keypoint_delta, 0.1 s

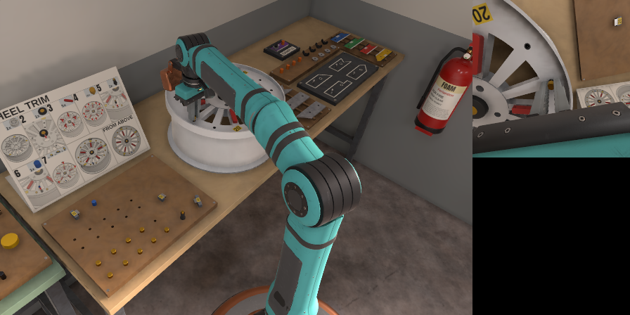R -74 743 942, 0 100 0, -65 0 -76, 11. Base. Camera 919, 6 70 71, 100 -8 0

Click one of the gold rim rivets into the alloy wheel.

R500514500493500491507500507 B500500500
